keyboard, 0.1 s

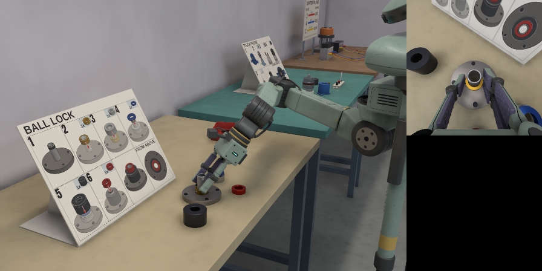R 2 521 1116, -60 78 -15, -24 0 97, 37. Base. Camera 1423, 0 32 95, 100 0 0

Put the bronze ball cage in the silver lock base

> x9
